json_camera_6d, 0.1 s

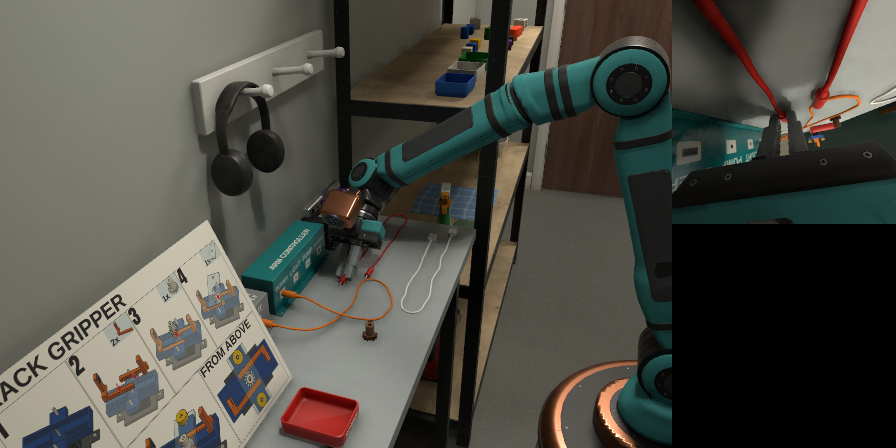R 19 104 1262, -28 90 -35, 92 15 -36, 10. Camera 682, -3 -89 -45
{"arm": {"position": [0.019, 0.104, 1.262], "rotation": [0.268, 0.417, 0.869, 0.923, 0.147, -0.355], "gripper": 0.010}}

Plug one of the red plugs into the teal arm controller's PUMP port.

{"arm": {"position": [0.018, 0.097, 1.258], "rotation": [0.267, 0.416, 0.869, 0.923, 0.147, -0.354], "gripper": 0.000}}
